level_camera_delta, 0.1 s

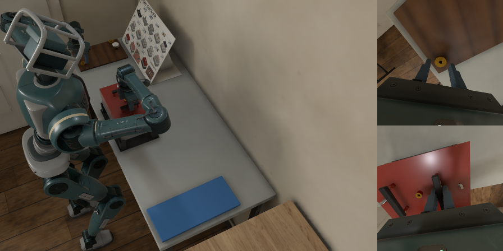R -221 1335 1187, 0 100 1, 45 0 -89, 14. L -538 1470 1641, 0 100 1, 95 1 -30, 44. Base. Camera 2319, 2 78 63, 100 -3 0

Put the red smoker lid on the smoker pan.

R500500500501500500513 L500500500 B500500500
